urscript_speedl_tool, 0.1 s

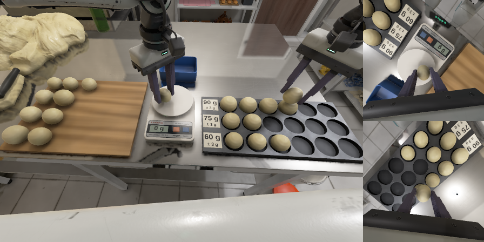R 351 336 328, -1 100 1, -58 -1 82, 49. L -55 345 335, 0 100 -1, -75 -1 -66, 42. Base. Head -4 56. Camera 418, 0 83 56, 100 0 0

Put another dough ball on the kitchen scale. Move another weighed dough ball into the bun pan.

speedl(in_tool([-0.174, -0.143, 0.024, 0.07, 0.01, 0.11]), a=5) # right
rq_move(164) # right
speedl(in_tool([0.033, -0.081, 0.038, 0.00, 0.00, 0.00]), a=5) # left
rq_move(175) # left
set_base([0.000, 0.000, 0.00])
set_head([0.00, 0.00])
